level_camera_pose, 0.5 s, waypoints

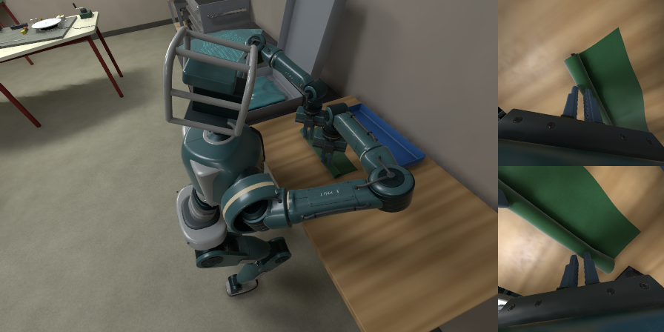R 242 673 586, 1 100 -2, 93 -2 -36, 12. L 196 673 726, -1 100 0, 93 1 -37, 12. Base. Camera 710, -6 76 65, 100 7 0
R561668396501600498593498464012 L549668431499600500593501463012 B500500500

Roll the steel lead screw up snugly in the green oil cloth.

R573669401501600498593498464012 L562669436499600500593501463012
